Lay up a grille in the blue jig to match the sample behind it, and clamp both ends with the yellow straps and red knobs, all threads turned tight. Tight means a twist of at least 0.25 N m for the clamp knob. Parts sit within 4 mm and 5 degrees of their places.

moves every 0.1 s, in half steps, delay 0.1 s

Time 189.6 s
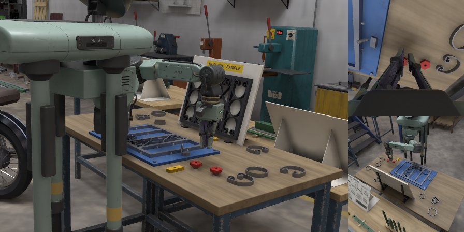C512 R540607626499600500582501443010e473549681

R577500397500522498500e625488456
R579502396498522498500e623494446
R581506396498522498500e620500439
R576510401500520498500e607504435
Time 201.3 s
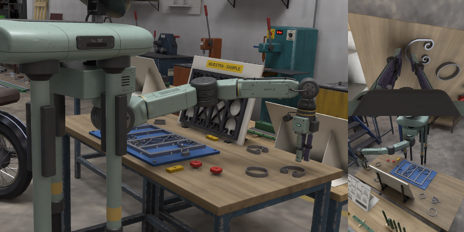C512 R620614629500600500429500430021e531562643

R498520502500502500500
R498528502
R500532502
R500528500
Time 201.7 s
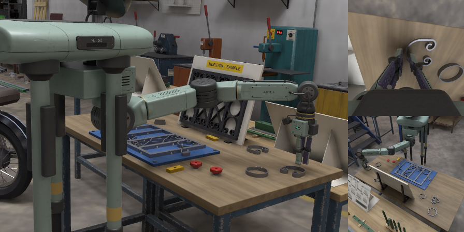C512 R620619629500600500428500431016e531565645

R500524500
R500514500
R500506500
R500502500
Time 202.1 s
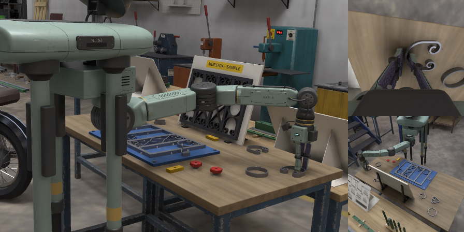C512 R620623629500600500428500431016e531567645

hold
hold
hold
R500500500500500500484
hold
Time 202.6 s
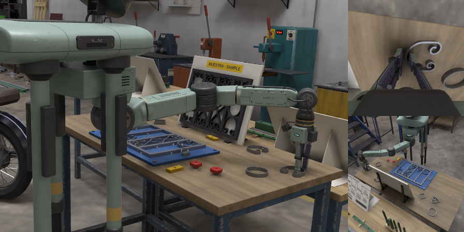C512 R620624629500600500428500431014e531567645

hold
hold
hold
hold
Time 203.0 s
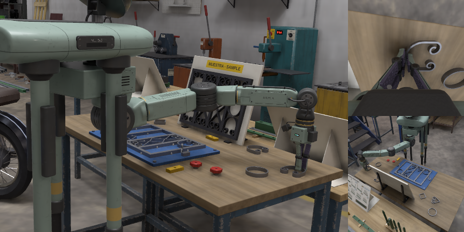C512 R620624629500600500428500431004e531567645

hold
hold
R500482500
R498462500
R486440503e493464504
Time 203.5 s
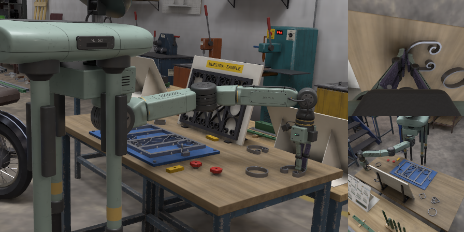C512 R620621629500600500428500431004e531566645

R471430507498502500500e476458522
R440438515e449462554
R411458524498502500500e422474583
R390480531496502501500e408486592
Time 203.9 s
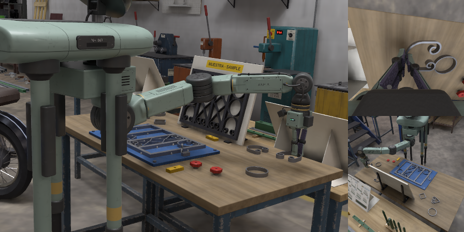C512 R610608631501600500427501431004e520558656

R382492532496504501500e395490589
R378500531496504501500e391494580
R374500532e387498570
R374500532497502503500e386500558
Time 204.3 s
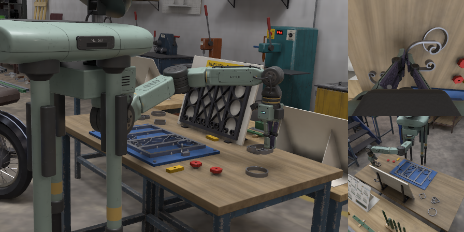C512 R585606638503600498426501433004e496556674

R376500532496504501500e382500549
R376500532496504501500e380506541
R376500532496504501500e378510531
R374502532496504501500e372514522
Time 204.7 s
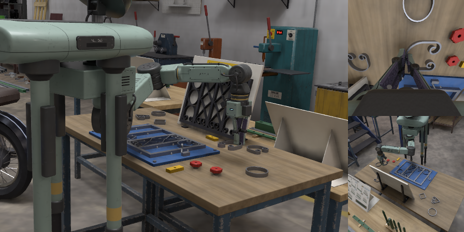C512 R558606645504600497424501435004e470557684

R376500532496504501500e372518512
R376500532496504501500e369522502
R378500531e369524492
R378500531496502501500e371532482
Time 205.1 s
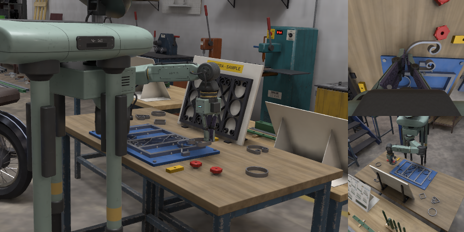C512 R531606652505600495422501437004e441561685

R376500532496504501500e366536470
R378506533e370540459
R388514531498502500500e377524445
R413526521498502500500e395504443
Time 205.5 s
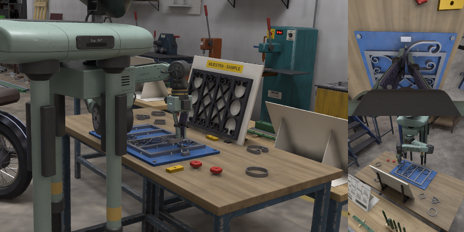C512 R505607659506600493421500439004e411568675

R445534512e436506461
R475532508e469512482
R491524504
R498512500500502500500
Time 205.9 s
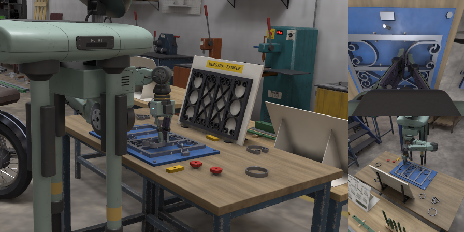C512 R495614662505600492421500439004e403570670

R500504500
hold
hold
hold
R500500500498500500500
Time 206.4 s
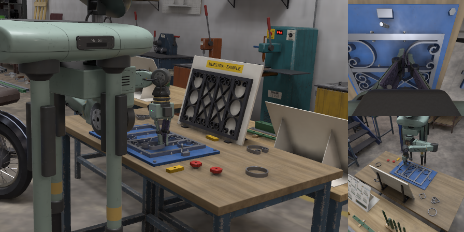C512 R495615662506600493420500440004e402571670

R500502502497500503500
R500506502
R500506500
R498506500
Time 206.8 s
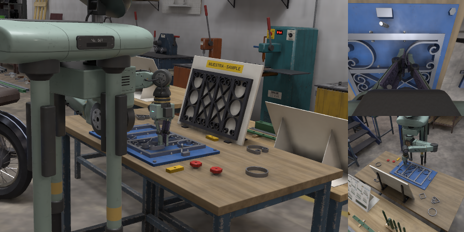C512 R495616662504600491420498440004e403572671

R497506503
R498508502
R500510502500500502500
R500510500505500505500
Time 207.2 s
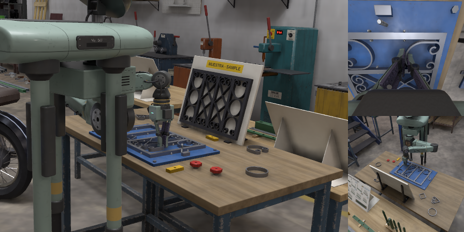C512 R494618663504600491420498440004e403573670

R502510498510500506500
R502508498510500506500
R502508498508500507500
hold
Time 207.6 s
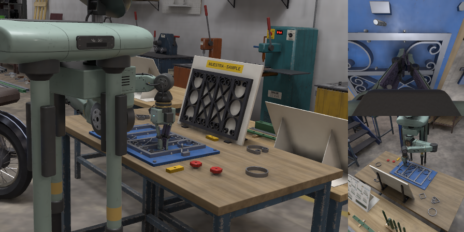C512 R495620662499600498420498440004e406570672

R500502500
hold
hold
R500502500500500500510
R500502500500500500508
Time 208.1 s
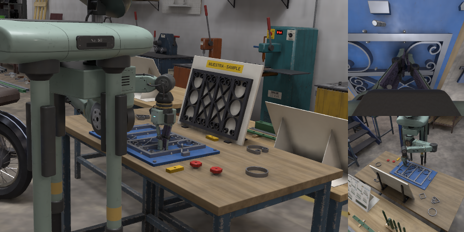C512 R495620662499600498420498440005e406570672

hold
hold
hold
hold
R500484500
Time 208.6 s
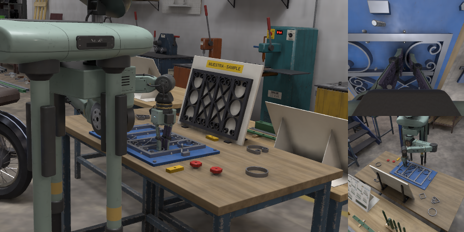C512 R495621662499600498420498440014e406570672

R502466500
R509452494e515466503
R524448487
R551454472
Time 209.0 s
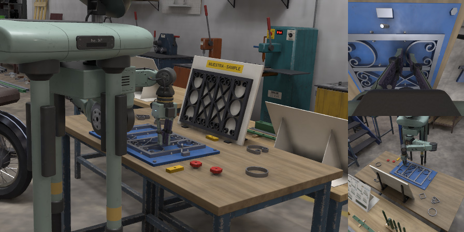C512 R497611661499600498420498440014e409564673

R577468458e590458537
R595484448e613456538
R600496445502502500500e622462534
R602500444e626468525
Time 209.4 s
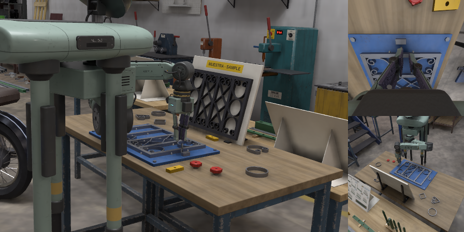C512 R516607650498600499420498440014e432555681

R606500442e631472516
R606502442e628480506
R606502442e624482497
R602500444502502498500e622482485
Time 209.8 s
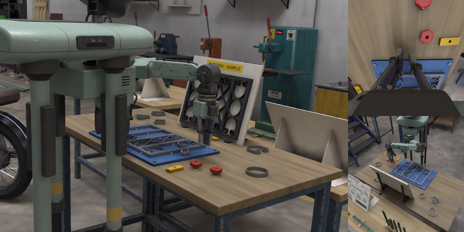C512 R539607638498600499420498440014e461549682

R602500444e618488478
R602500444e615496472
R606502444e619524472
R604508444e615534466
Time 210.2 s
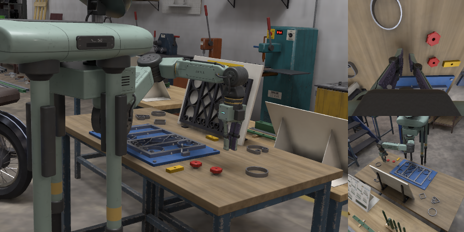C512 R561607625498600500419498441014e488549676

R595516448502502498500
R577524458
R549532473
R526530488
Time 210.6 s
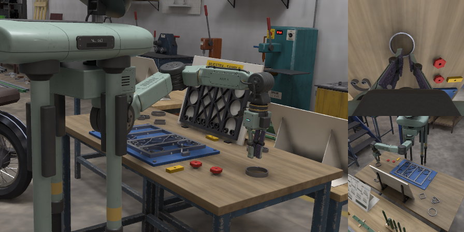C512 R577611616499600500419499442014e505554669

R510522498
R502510502
R500504502500500498500
hold
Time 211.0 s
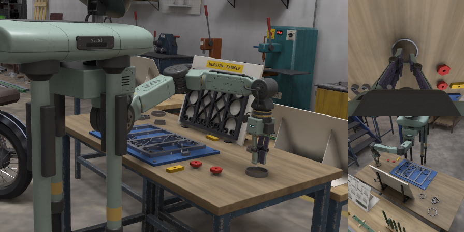C512 R579614615500600500419500442014e506556668

hold
hold
R498510500500500500510
R498520500
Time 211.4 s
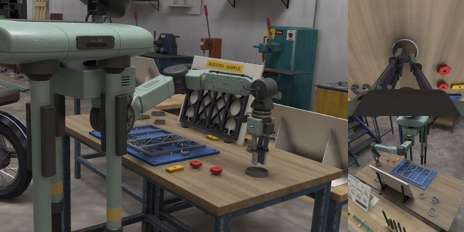C512 R578615615500600500419500442014e506556669

R498528500e500508502
R500532502e500508502
R500528502
R500524500
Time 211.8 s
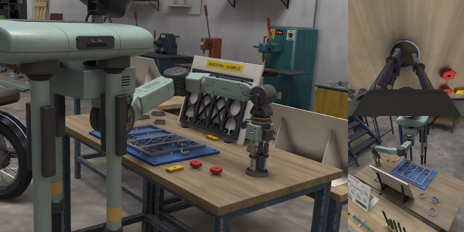C512 R578621616500600500419500442024e506559669

R500516498
R500508500
hold
hold
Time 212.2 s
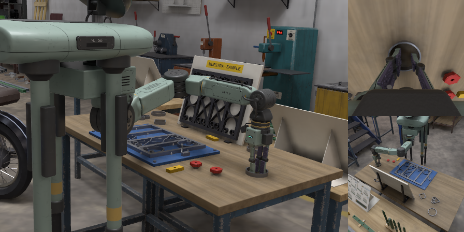C512 R578623616500600500419500442024e506560670

hold
R500500498500500500526
hold
R500500500
hold
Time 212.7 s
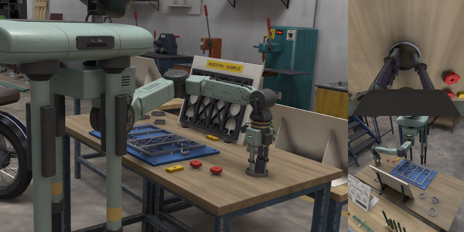C512 R578623615500600500419500442038e506560670

hold
hold
hold
hold
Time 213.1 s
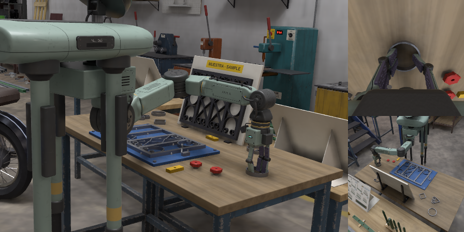C512 R578623615500600500419500442046e506560670

hold
hold
R500482500
R498460500500496500500
R487440507500486500500e482466502
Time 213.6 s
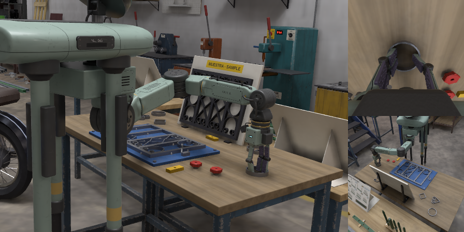C512 R578621615500600500419500442046e506558669

R473430518498472498500e463456510
R447440538498460498500e432460527
R420458557498452498500e406472539
R404480566496446501500e385482544
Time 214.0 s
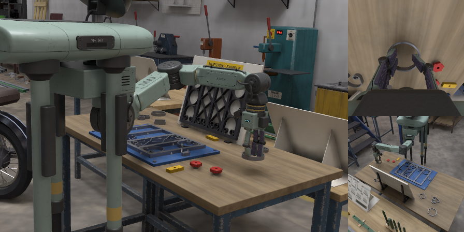C512 R570608621501600499435500424046e492550675

R395494572496440501500e369486539
R392500575496436501500e359490531
R392500575494434501500e357494520
R394500575494434501500e356496507
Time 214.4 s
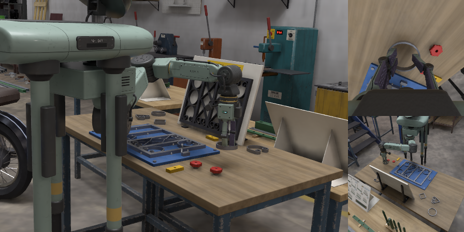C512 R548606637503600497474498403046e462548682

R392502575494434501500e353498494
R393502573495436503500e359502482
R394502575495438503500e362506471
R396506574495442503500e371512463
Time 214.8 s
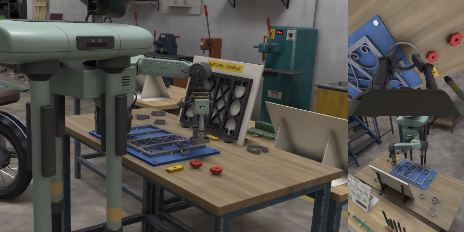C512 R524607653505600494523493403046e430549679

R397512570495446503500e382516457
R425524551495460503500e421516466
R454534533497472503500e452514478
R477534517498484502500e477510491
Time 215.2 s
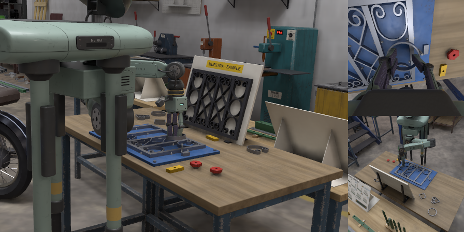C512 R506610666506599492555490417046e411552671

R491526506500492502500
R500514500
hold
hold
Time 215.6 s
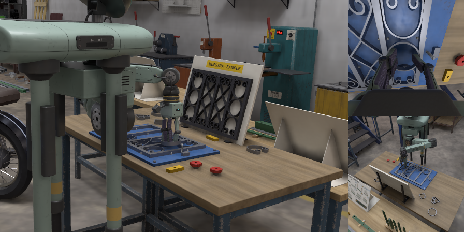C512 R504615668506600492560490420046e410553671

hold
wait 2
R500502498503500503500
R502504498
R502506498
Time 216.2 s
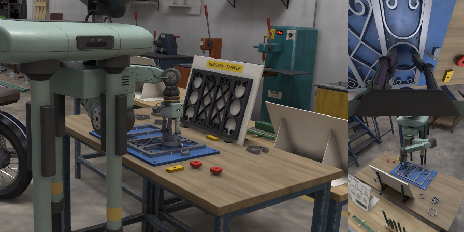C512 R504615668504600493560492420046e411553672

R500508500
R498508502
R498508502500500502500
R498508502502500502500
